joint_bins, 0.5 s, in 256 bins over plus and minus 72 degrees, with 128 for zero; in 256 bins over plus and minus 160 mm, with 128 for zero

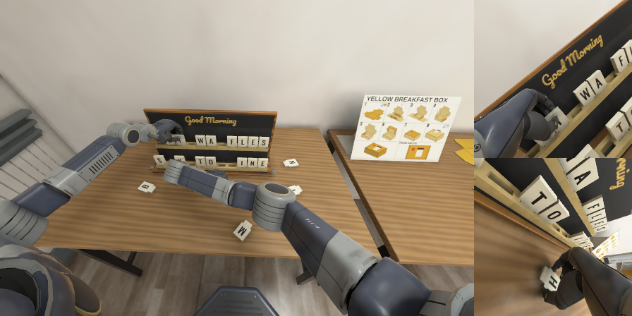R joints -34 66 -66 33 21 -104 86, 498 91 814, -19 -32 -93, 86 -51 0, 22, tips 14 21 124, 15 73 125, 6 44 69, -10 40 61, -21 40 56. L joints 58 72 -83 76 73 -35 2, 664 286 946, 32 -15 -94, -91 24 -35, 10, tips 17 -48 120, 19 -75 125, 3 -71 125, -10 -40 67, -21 -39 59. Torso joints 556. Base. Camera 114 6 1418, 69 3 -72, 4 -100 0

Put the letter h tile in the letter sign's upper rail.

128 128 128 128 128 128 128 20 128 128 127 128 127 127 128 128 124 128 129 126 128 129 125 127 133 132 130 130 121 132 114 127 149 132 132 128 128 131 125 129 128 128 128 128 128 128 128 128 128 128
